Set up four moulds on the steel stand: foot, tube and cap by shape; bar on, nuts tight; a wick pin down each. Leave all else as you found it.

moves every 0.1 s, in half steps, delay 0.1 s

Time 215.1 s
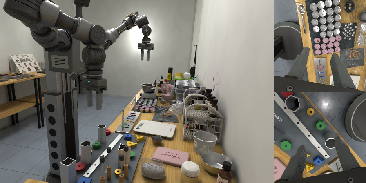C514 R456568437499600500424499565052e411470404 L516525611500600500587500451040e492442667

R506612506e524592493
R503612503e520584497
R501610501e517584500
R500588500500498500500e511568503 Le499502501
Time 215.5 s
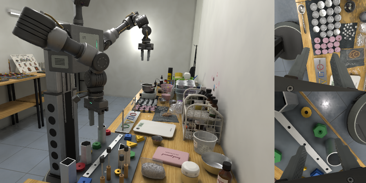C514 R457593438500600500424500565052e418492403 L516525611500600500587500451040e491442667

R500564500
R500534500
hold
hold
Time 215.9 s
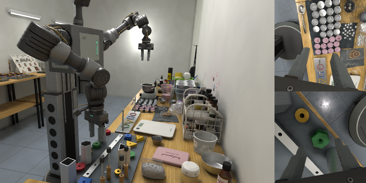C514 R457602438500600500423500564052e420498404 L516525611500600500587500451040e492442667

hold
hold
R500520500
R501540499500502500500
R500546500
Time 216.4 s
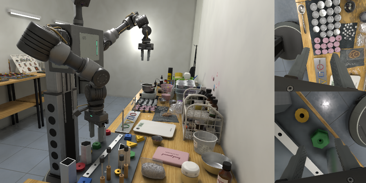C514 R457603438500600500423500564052e420499404 L516525611500600500587500451040e492442667

R500538500
R500522500
hold
hold
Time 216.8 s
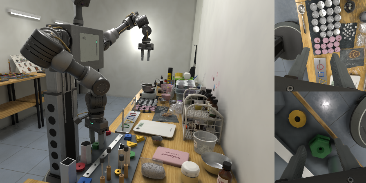C514 R457611437500600500424500565052e421504405 L516525611500600500587500451040e492442667

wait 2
R500500500499500499460
R500500500499500499460
R499500501500500500460
R499500501500500500460
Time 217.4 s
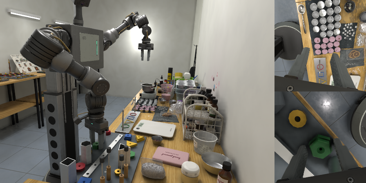C514 R457611438500600499424501565038e421504405 L516525611500600500587500451040e492442667

R500500500500500500490
R500500500500500500490
R500496500500500500490
R500476500
R500450500
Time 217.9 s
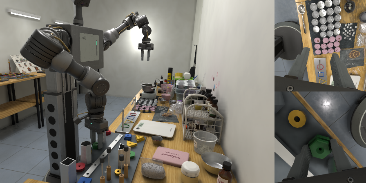C514 R457611438500600499424501565037e421504405 L516525611500600500587500451040e492442667

R500418500e486448492
R500396503e483434492 Le501500501
R506388514501496501500e492436497
R516396530501492501500e513442507
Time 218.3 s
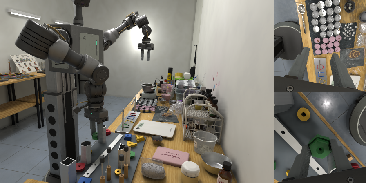C514 R457593438501600500424501564037e417492403 L516525611500600500587500451040e492442667

R530418558500486503500e552448521
R544438583499480501500e586456538
R551456596500476500500e602466554
R555466603500474500500e606468561
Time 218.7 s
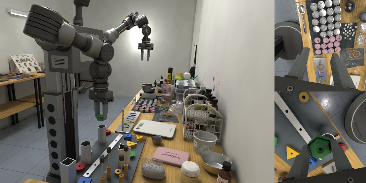C514 R463577451500600500417500556037e432483409 L516525611500600500587500451040e492442667

R552476603501474501500
R554482605500472500500
R554492605500472500500
R554498605501474499500
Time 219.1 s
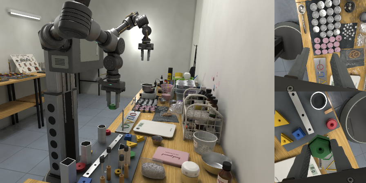C514 R473573469500600499409500541037e448479420 L516525611500600500587500451040e492442667

R552512603501474499500e581504586
R550530595500476500500
R534564565500484500500
R517594534501492499500
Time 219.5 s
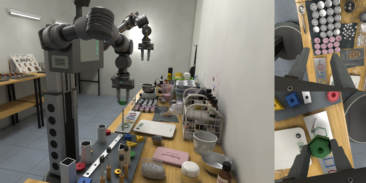C514 R484575490500600499403500524037e465480439 L516525611500600500587500451040e492442667

R506614508
R501616499
R499598496e503568508
R499570499e500546506
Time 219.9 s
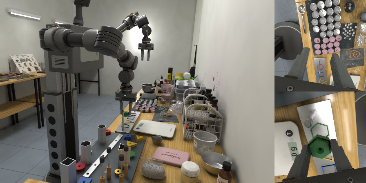C514 R486599494500600500402500520037e470501445 L516525611500600500587500451040e492442667

R499538499e499530504
Re497512497
hold
hold
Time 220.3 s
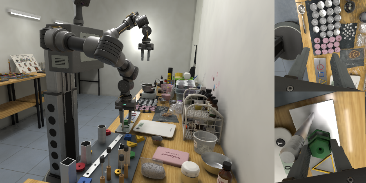C514 R486606494501600500402501521037e470504445 L516525611500600500587500451040e492442667

hold
R500506500
R501512499500500503500
R501514499
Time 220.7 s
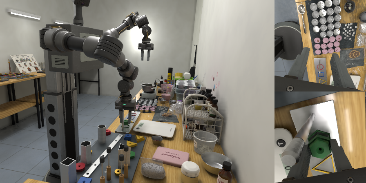C514 R486606494501600500402501521037e470504445 L516525611500600500587500451040e492442667

R500512500
R499512499
R499512499
R500508500
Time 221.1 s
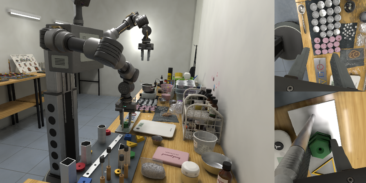C514 R486609494499600500402499521037e470507445 L516525611500600500587500451040e492442667

R500502500
hold
hold
R500500500500500500520
hold
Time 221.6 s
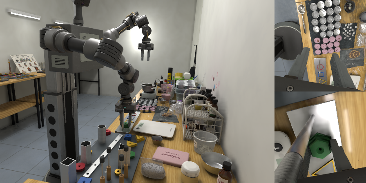C514 R486610494499600500402499521037e469507445 L516525611500600500587500451040e492442667

hold
hold
R500488500
R500466500
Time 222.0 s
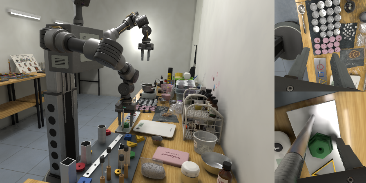C514 R486610494499600500402499521057e469507445 L516525611500600500587500451040e492442667

R500436500
R499408501
R497390500
R500384500e494406494
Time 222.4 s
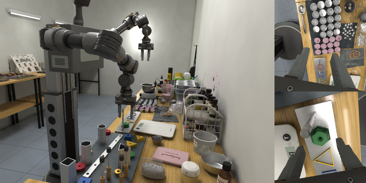C514 R486592494500600500402500520057e469495443 L516525611500600500587500451040e492442667

R503394494500494500500
R507416484500482500500
R513448473500472500500
R517476463499464501500
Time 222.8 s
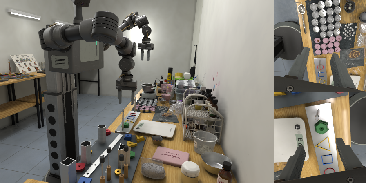C514 R487576492500600500401500513057e467482441 L516525611500600500587500451040e492442667

R517494460499462501500
R517500460500460500500
R518502462500460500500
R517504463500460500500
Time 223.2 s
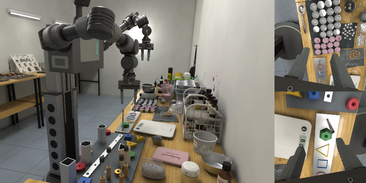C514 R491574484500600500401500486057e464479437 L516525611500600500587500451040e492442667

R517506463500460500500
R518508462500460500500
R520510460500460500500e493494493
R518510462500460500500
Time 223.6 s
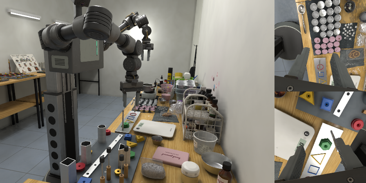C514 R494575477499600500409499459057e461479434 L516525611500600500587500451040e492442667

R518512462499458499500
R517514463499458499500
R517514463500460500500
R518516462500460500500
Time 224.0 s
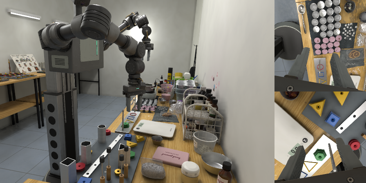C514 R498578469500600500425500434057e460479432 L516525611500600500587500451040e492442667

R518518462501460499500
R518520462501460499500
R517522463500460500500
R517526463499460499500
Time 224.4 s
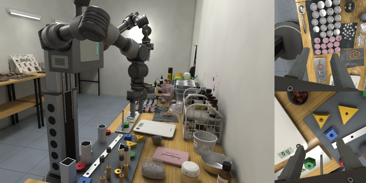C514 R502582460500600500449500414057e459481431 L516525611500600500587500451040e492442667

R516546467499464499500
R511572475500474500500
R508584486500486500500
R503576494e507566501
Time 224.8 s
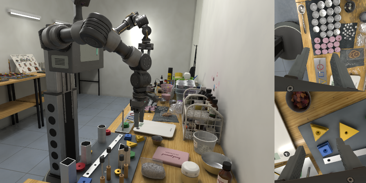C514 R504593455500600500465500406057e460486431 L516525611500600500587500451040e492442667

R500552500e501548501
R497524500
R500504500
hold
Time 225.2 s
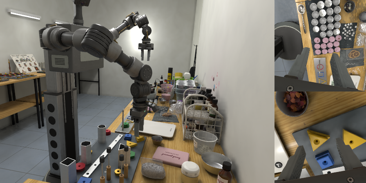C514 R505602455500600500466500406057e461496432 L516525611500600500587500451040e492442667

hold
R501520501500498500500
R501540501
R500546500
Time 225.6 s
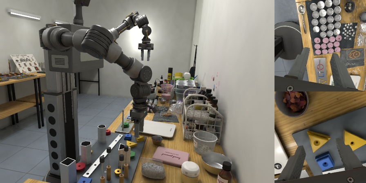C514 R505604455500600500467500406057e461496432 L516525611500600500587500451040e492442667

R500538500
R500522500
hold
hold
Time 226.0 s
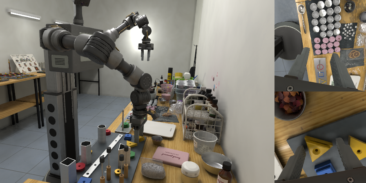C514 R505611455500600500467500406057e462502434 L516525611500600500587500451040e492442667

hold
R500498500500500500460
R500500500500500500460
R500500500500500500460
R500500500500500500460
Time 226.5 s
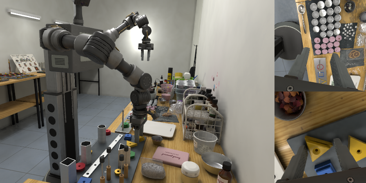C514 R505611455500600500467500406043e462502434 L516525611500600500587500451040e492442667

R500500500500500500490
R500500500500500500490
R500488500500500500490
R500466500
R500438500
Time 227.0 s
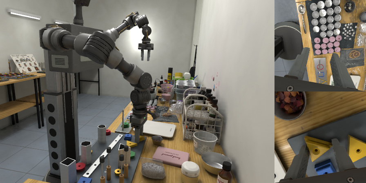C514 R505608455500600500467500406043e462500433 L516525611500600500587500451040e492442667

R497412500
R497396500
R499388501e484422487
R494398520500504500500e492426500
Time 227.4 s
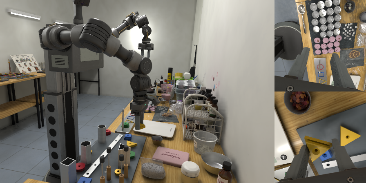C514 R505591455501600500467500406043e460491430 L516525611500600500587500451040e492442667

R485418552500512500500
R475444582501518501500
R470462598500520503500
R468476603500520503500
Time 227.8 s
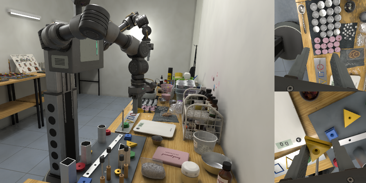C514 R501576466501600500459500409043e459479431 L516525611500600500587500451040e492442667

R466488608500522500500
R468498606500522500500
R466502608501524501500e541504558
R468512606501524501500e544510566
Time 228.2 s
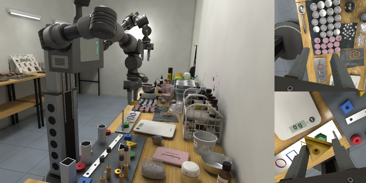C514 R494574490500600499444500417043e468478443 L516525611500600500587500451040e492442667

R469524605500522500500
R473548586500518500500
R485576552
R493600524503506500500
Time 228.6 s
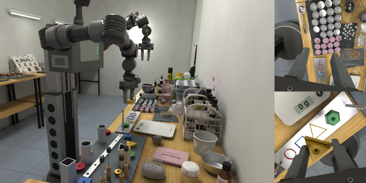C514 R489583508500600499434499425043e475487456 L516525611500600500587500451040e492442667

R497608506
R499600499
R499578499e500556508
R500548500
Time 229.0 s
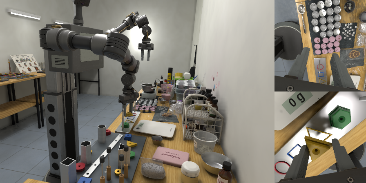C514 R488601508500600500433500426043e476500457 L516525611500600500587500451040e492442667

R500520500
hold
hold
hold
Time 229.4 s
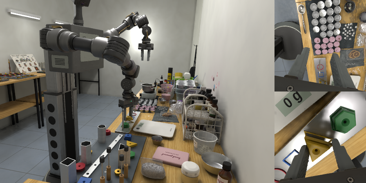C514 R488606508500600500433500426043e476504458 L516525611500600500587500451040e492442667

R500504500
R501510501
R500514500
R500512500
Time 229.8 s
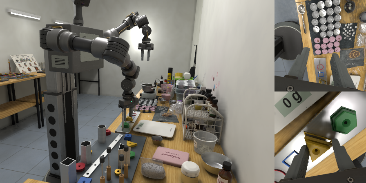C514 R488607508500600500433500426043e476505458 L516525611500600500587500451040e492442667

R499512499
R500512500
R500508500
hold
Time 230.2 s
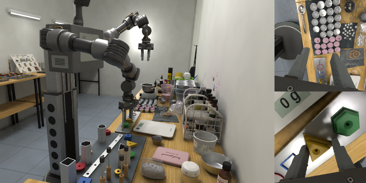C514 R488609508500600500433500426043e476507459 L516525611500600500587500451040e492442667

hold
R500498500499498501510
hold
R500500500500500500500
R499500499
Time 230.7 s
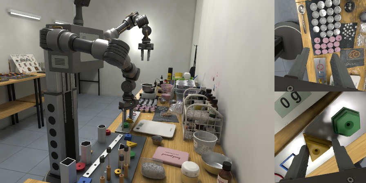C514 R488609508499600500434499425051e476507459 L516525611500600500587500451040e492442667

R499496499
R499480499
R500458500
R500426500
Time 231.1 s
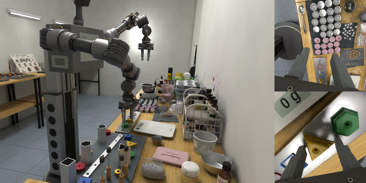C514 R488607508500600500433500425053e476504458 L516525611500600500587500451040e492442667

R500402503
R499390501e499408493
R499392493500498500500e491410489
R503410466500488500500
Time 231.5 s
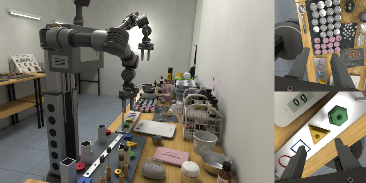C514 R488590508500600500433500425053e476492457 L516525611500600500587500451040e492442667

R503432435499476501500
R504460408499468501500
R505482398500462500500
R507498394500462500500
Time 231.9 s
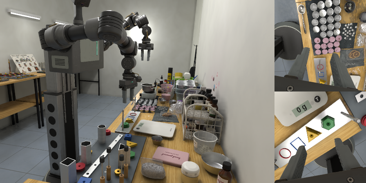C514 R489575497500600499445500417053e470480447 L516525611500600500587500451040e492442667

R507504394500462500500
R507512394500462500500e450498439
R505522398500462500500
R507542405500464500500
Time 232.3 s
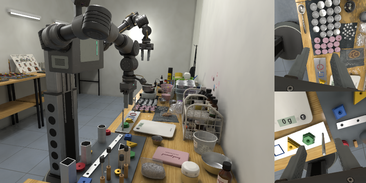C514 R490576476500600500469500405053e459479432 L516525611500600500587500451040e492442667

R504562419500470500500
R504584450499482499500
R501596482499492499500
R500588500
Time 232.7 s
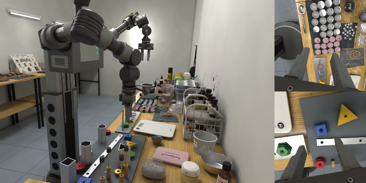C514 R492588460500600500488500401053e454486425 L516525611500600500587500451040e492442667

R500566503
R500536503
hold
R499500501
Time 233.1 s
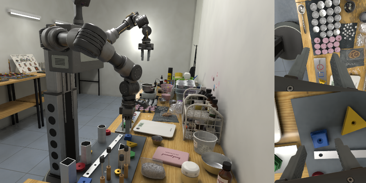C514 R492602460500600500489500401053e456496426 L516525611500600500587500451040e492442667

Re503490503
hold
hold
hold
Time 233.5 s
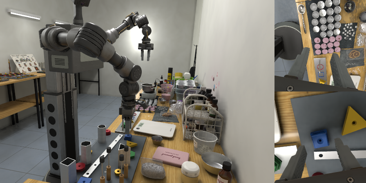C514 R492602460500600500489500401053e456495427 L516525611500600500587500451040e492442667

R499520499
R499540499
R500546500500500503500
R503536500
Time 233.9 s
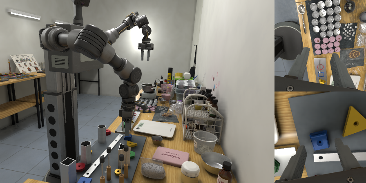C514 R491607460500600500489500401053e457500428 L516525611500600500587500451040e492442667

R501522501500500500500
hold
hold
hold
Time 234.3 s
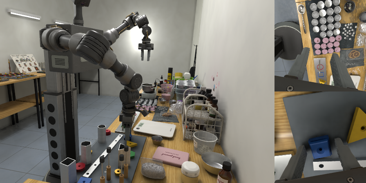C514 R491611460499600500489500401053e457502428 L516525611500600500587500451040e492442667

hold
R501500499500500500460
R500500500500500500460
R500500500500500500460
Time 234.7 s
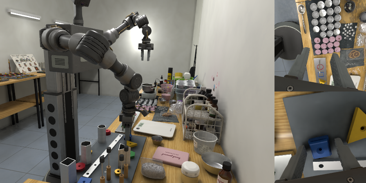C514 R492611460499600500489500401050e457502428 L516525611500600500587500451040e492442667

R500500500500500500460
R500500500500500500465
hold
R500486500
R499464499
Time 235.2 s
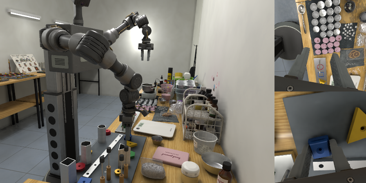C514 R492611460499600500489500401035e457502428 L516525611500600500587500451040e492442667

R500432500
R497404500
R499386501
R500382500e483416492
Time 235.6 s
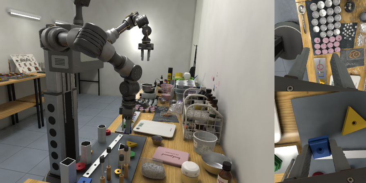C514 R492599460500600500489500401035e456493426 L516525611500600500587500451040e492442667

R500392517e493420504
R500408542500502500500
R502436575500504500500
R502468600
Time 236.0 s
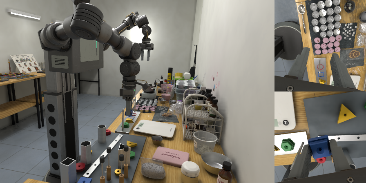C514 R492577464500600500489500401035e454478426 L516525611500600500587500451040e492442667

R503494616499504501500
R503508622500506500500
R503516619503506500500e561516583
R502522617503506500500e558520589
